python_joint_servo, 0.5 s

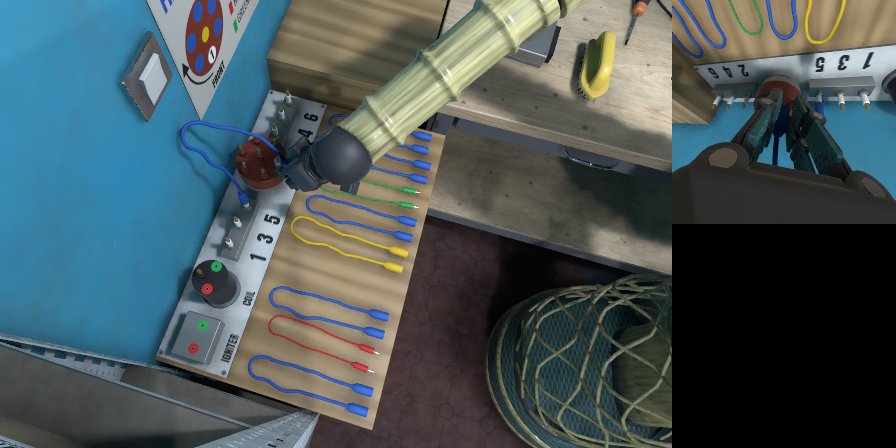R joints 122 19 41 84 -86 -58 92, 953 -173 170, 42 -27 -86, 55 84 1, 17. Torso joints 582. Camera 827 219 953, 4 -36 -93, -99 -15 2
arm.servo_j([2.133, 0.339, 0.713, 1.459, -1.496, -1.013, 1.601])
arm.gripper.move(0.017)
torso.move(0.582)

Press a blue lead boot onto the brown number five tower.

arm.servo_j([2.052, 0.439, 0.732, 1.334, -1.643, -0.705, 1.155])
arm.gripper.move(0.000)
